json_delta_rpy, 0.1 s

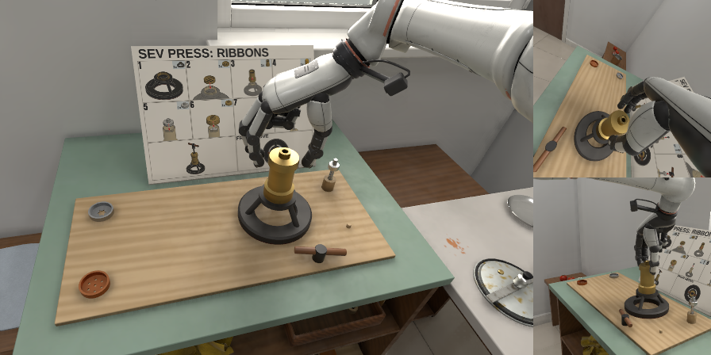R 762 -133 173, 0 0 -100, 48 88 0, 69, tips 21 21 177, 33 112 178, 9 112 178, -14 57 94, -30 55 85. Camera 343 163 559, 64 -40 -65, -46 -88 10

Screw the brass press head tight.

{"arm": {"grip": 0.50, "thumb": {"thumb_x": 0.0, "thumb_y": 2.9, "thumb_z": 0.0}, "index": {"index_x": 0.0, "index_y": -2.4, "index_z": -0.3}, "middle": {"middle_x": 0.0, "middle_y": -2.5, "middle_z": 0.0}}}
